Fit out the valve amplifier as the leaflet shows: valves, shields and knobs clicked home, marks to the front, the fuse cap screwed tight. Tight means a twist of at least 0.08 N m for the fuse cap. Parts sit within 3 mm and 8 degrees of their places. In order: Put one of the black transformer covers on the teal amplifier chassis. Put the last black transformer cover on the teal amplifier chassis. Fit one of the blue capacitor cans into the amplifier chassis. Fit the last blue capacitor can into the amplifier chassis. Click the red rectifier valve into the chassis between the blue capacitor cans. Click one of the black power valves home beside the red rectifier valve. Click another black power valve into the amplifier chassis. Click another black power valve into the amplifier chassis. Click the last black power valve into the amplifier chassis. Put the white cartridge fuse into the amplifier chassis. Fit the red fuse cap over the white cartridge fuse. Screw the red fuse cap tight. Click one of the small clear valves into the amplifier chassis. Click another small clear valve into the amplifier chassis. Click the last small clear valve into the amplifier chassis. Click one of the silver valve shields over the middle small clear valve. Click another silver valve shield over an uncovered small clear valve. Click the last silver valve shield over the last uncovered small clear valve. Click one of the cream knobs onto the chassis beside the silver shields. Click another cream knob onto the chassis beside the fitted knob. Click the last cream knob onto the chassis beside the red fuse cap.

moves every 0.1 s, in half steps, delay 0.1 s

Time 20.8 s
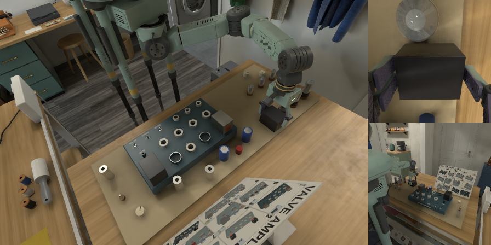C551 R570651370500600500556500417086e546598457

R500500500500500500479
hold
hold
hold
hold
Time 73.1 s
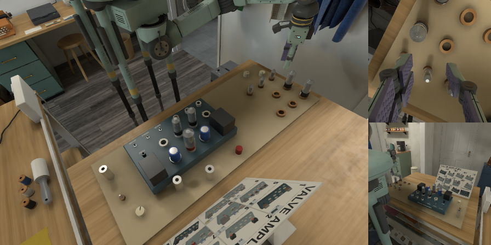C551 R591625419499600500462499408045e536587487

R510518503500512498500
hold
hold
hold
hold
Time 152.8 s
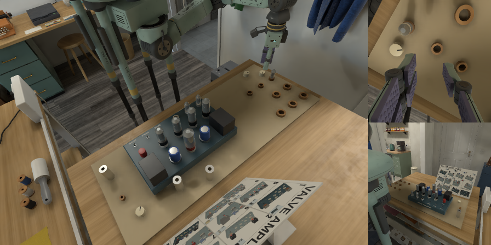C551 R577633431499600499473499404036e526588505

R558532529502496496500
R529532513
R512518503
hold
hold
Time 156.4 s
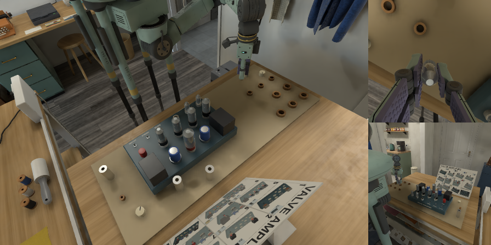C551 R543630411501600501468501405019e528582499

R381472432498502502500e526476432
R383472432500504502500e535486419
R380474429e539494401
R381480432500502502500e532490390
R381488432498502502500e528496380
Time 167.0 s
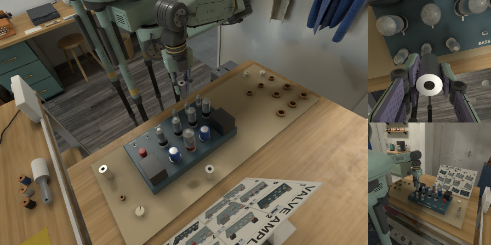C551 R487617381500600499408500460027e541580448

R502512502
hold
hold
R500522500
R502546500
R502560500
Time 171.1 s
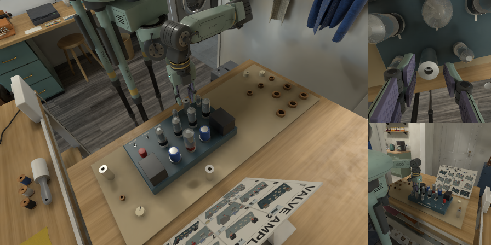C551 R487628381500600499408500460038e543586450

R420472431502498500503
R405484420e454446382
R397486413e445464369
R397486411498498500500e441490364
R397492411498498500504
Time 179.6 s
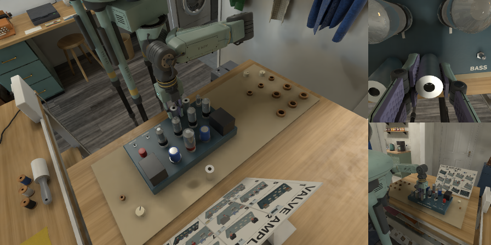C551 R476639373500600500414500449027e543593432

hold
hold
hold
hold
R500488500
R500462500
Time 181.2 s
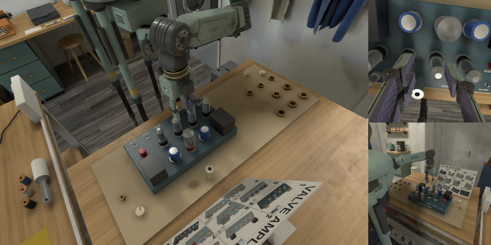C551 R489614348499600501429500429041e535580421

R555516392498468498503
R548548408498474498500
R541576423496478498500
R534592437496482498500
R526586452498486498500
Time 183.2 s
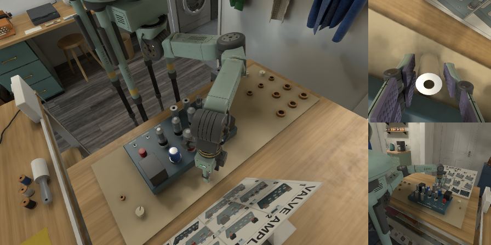C551 R505651316500600500455500411039e531597403

R500500500500500500478
hold
hold
hold
hold
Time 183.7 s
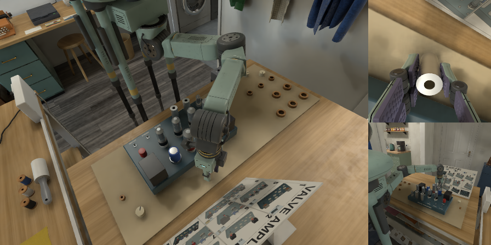C551 R505651316500600500455500411028e531597403

hold
hold
hold
R500474502
R499444508
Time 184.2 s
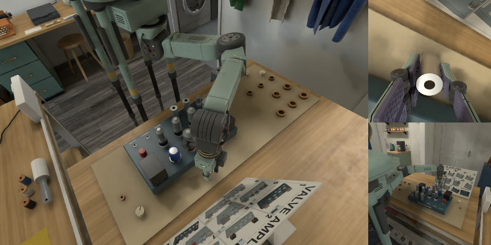C551 R505651316500600500455500411027e531597403

R498416526
R496404550
R496402572
R495402586
R492406592
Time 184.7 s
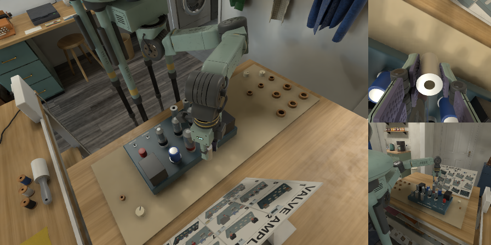C551 R505629327500600499455499411027e533587410

R492410594
R491428604
R490448618
R489470626
R489482632
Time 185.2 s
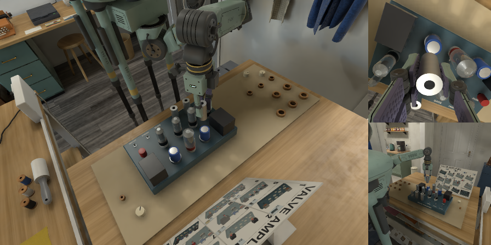C551 R502612350500600499455499411027e537578430

R489494632
R489504632
R490522612e499504608
R492540592e489496603
R495548558e492504570
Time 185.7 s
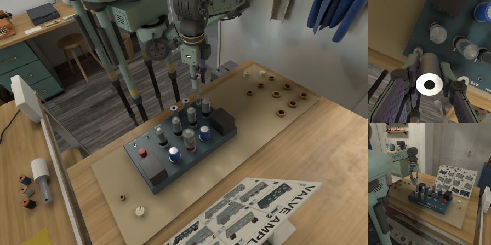C551 R500611383500600499455499411027e541580458

R498544528
R499528508
R500510502
hold
hold
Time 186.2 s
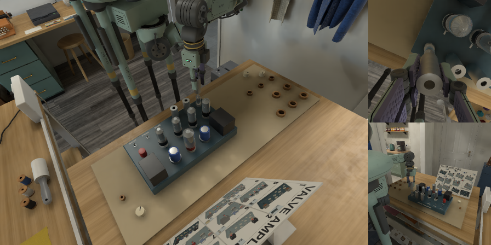C551 R499620391500600500455500411027e540581468

R500522500
R498546500
R498560500
R500556500
R500548500
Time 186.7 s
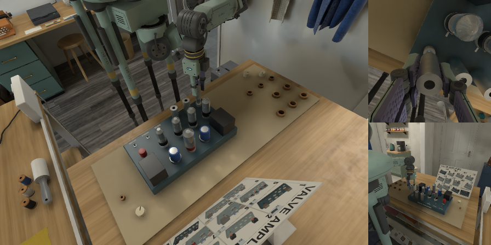C551 R499629390500600500455500411027e541585468

R500538500
R500528500
R500522500
R500512500
R500504500
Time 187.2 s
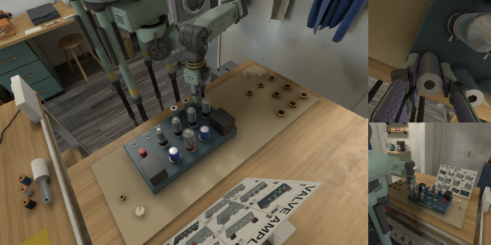C551 R499637391500600500455500411027e543590469

hold
hold
R500508500
R500518500
R500520500
R500522500
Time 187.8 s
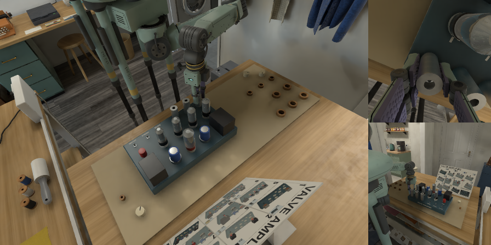C551 R499638391500600500455500411027e543590469

R500522500
hold
R500506500
R500500500
R500498500
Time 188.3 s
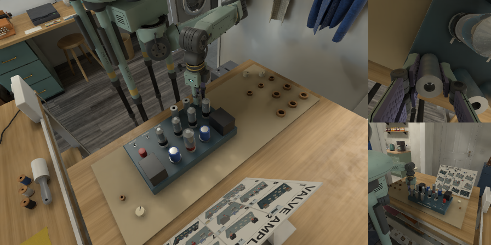C551 R499639391500600500455500411027e543591469

hold
hold
R500498500500500500511
hold
hold
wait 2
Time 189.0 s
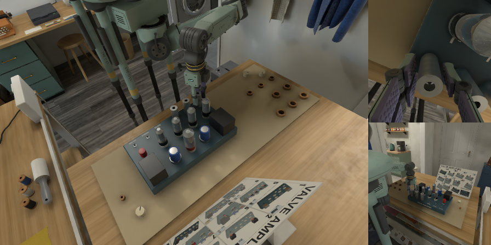C551 R499639391500600500455500411038e543591469

hold
R500484500
R500456500
R502434502
R509426509
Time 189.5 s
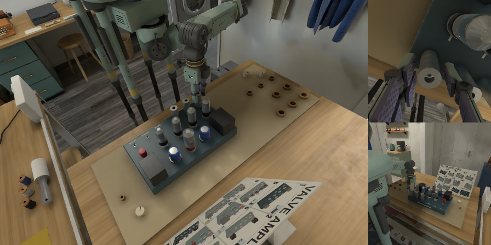C551 R499633391500600500455500411038e543589469

R528448526500498500500e485478539
R556480553500494500500e470484588
R580510575502490500503e459498621
R593528586502490500500e449510630
R599534591500490500500e441520625
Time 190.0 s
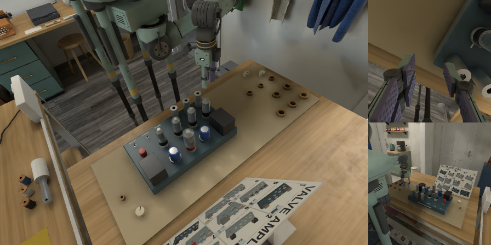C551 R512626402500600500459500409041e537585484

R600538593500490498500e432514617
R598538593500490498500e435520597
R600538593502490498500e433504583
R600538593502490498500e440508567
R602538595502488498503e449520558
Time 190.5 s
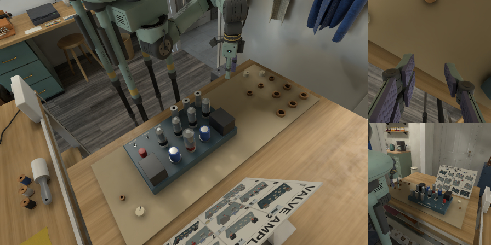C551 R537636426499600500467499405041e521589512

R595536590500490498500e462534545
R591536584500490498500
R574540569
R547544542502496498500
R523536518
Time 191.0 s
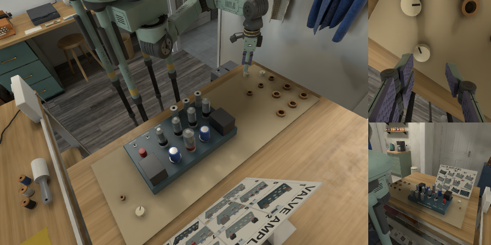C551 R559646446499600499475499403044e511597522

R508518505
hold
hold
R498520500500500500496
R498538500500500500494
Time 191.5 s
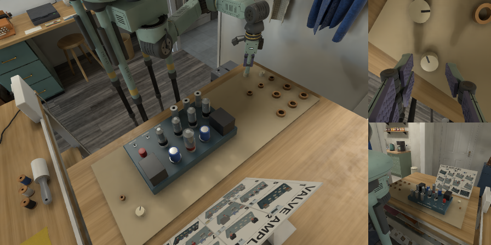C551 R560649448500600500475500403044e511599523

R498544500
R500534500
R500520500
hold
hold
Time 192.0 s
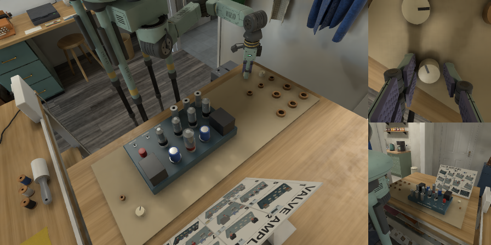C551 R560658448500600500475500403038e511603524

R500498500500500500479
hold
R500500500
hold
hold
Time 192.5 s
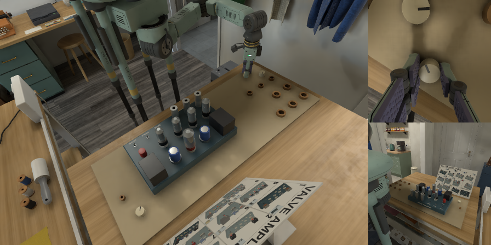C551 R560658448500600500475500403027e511603524

hold
hold
hold
R494472497500496500500
R487446489500492500500
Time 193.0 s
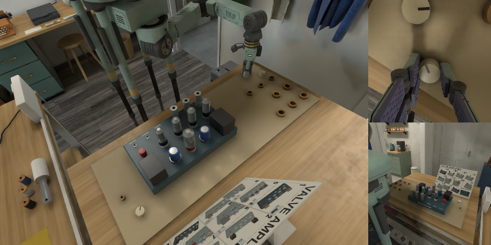C551 R560657448500600500476500403026e511603524

R461436465500476500500
R435444440500460500500
R414450422500446500500
R405454416500442502500
R401454413498440502500e520426456
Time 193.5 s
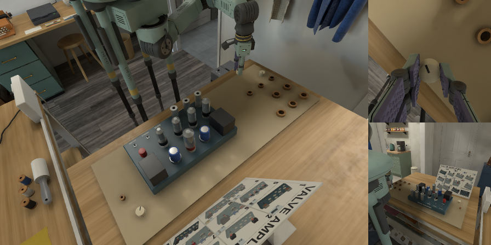C551 R546643435501600500507500400026e513593520

R401456413498440502500e523428448
R403456413498440502500e538454437
R403456413498440504500e555480426
R403454413498440504500e562486413
R403456413500438502500e561480399
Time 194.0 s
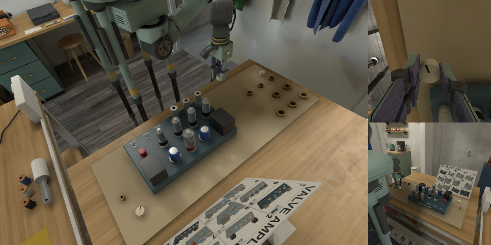C551 R521631413501600500557500418026e522578505

R401462411500438502500e560484381
R401470411500438502500e551482370
R397482409498436502500e547490355
R396492407498436500500e542502339
R396498405498436502500e531516328
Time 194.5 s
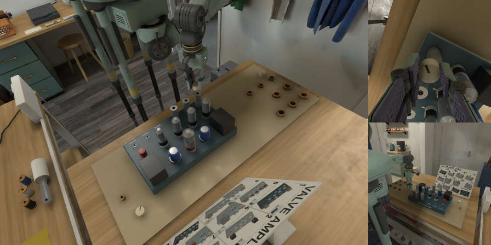C551 R495623391501600501591500459026e535573474

R396500405498434502500e511510328
R395504409498436502500e492512333
R397508411498438500500e476506341
R409532420498444500500e472518361
R427554434498454500500e475526393
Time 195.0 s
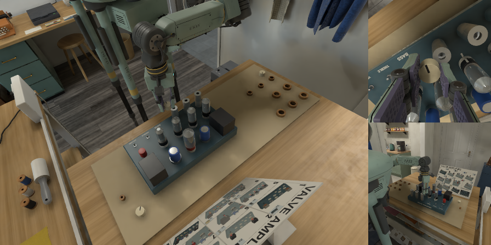C551 R469624368501600501599499514026e536575431

R455562458498472502500e486528435
R478554478498486502500e497522470
R495530494
hold
R500502500
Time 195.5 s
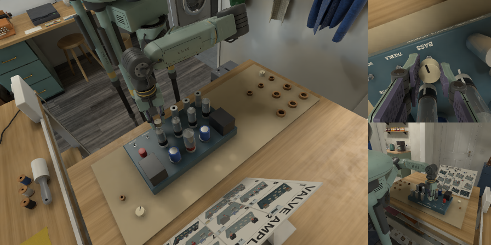C551 R461636360500600500595500532026e533579415

hold
R500502500
R500514498
R498528498500502500500
R498532500
R500524500
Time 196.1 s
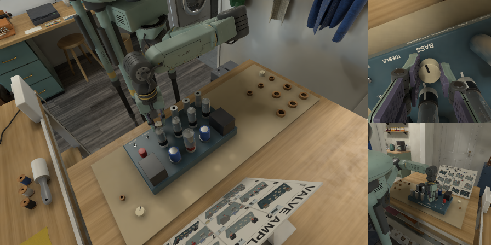C551 R461640360500600500595500531026e533581415

R500512500
R500506500
hold
hold
R500508500
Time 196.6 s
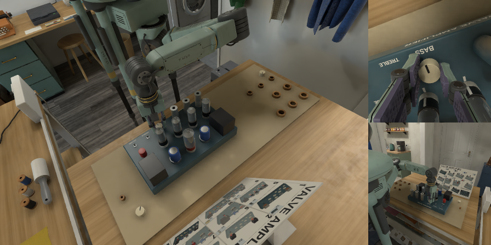C551 R461642360500600500595500531026e533582414

R500516500
R500520500
R500518500
hold
hold
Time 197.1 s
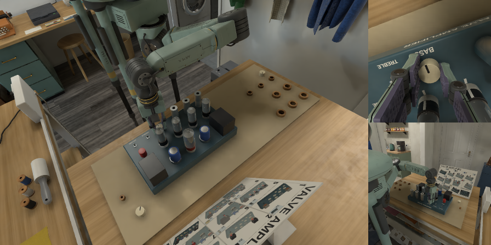C551 R461644360500600499595500531026e533582414

R500508500
R500498500
R500496500
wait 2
R500500500500500500500
hold
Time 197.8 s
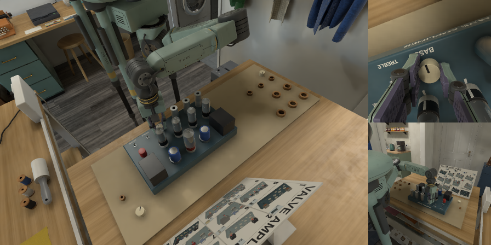C551 R461644360500600500595500530026e533582415

hold
hold
R500500500500500498511
hold
hold
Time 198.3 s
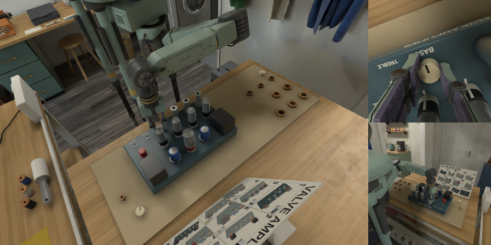C551 R461644360500600499595500530027e534583415

hold
R500488500
R500460500
R508432505
R519416514
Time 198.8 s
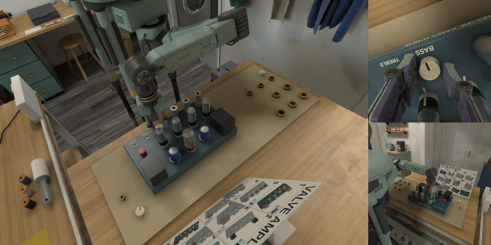C551 R461640360500600499595500530037e533581415

R542422530502500500500
R570448550502502500500
R594478568502504500500e545532606
R608496580e547550625
R615502584502504500503e534538645
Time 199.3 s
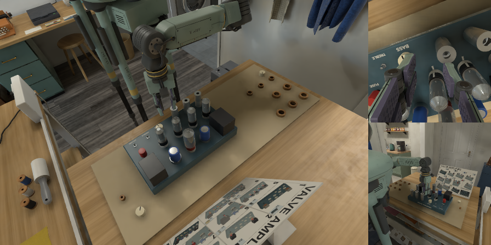C551 R474625370500600499596500529037e538579432

R617504586e514520658
R615502586500504498500e496510662
R613502584500504498500e476500657
R615508582e463498649
R613516584502504500500e456506635
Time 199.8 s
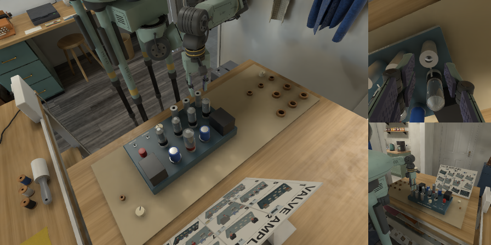C551 R503625391500600499597500526040e541585471

R613524584e454514618
R611530582502504498500e447504606
R613534582502504498503e448508592
R609532582e453514574
R613534582500502498500e452504564
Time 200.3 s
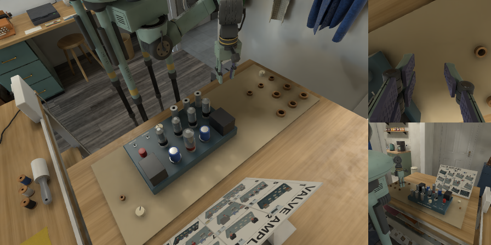C551 R531631412499600500597501523040e529587501

R612532580500504498500e461508551
R611532582
R611534582500504498500
R610534580
R604534575502504498500
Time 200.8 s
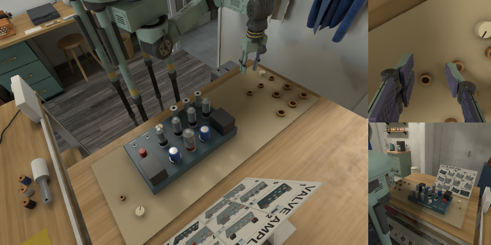C551 R560639433499600499598501520043e521593513

R587536564
R559542543
R530538521
R512522505
hold
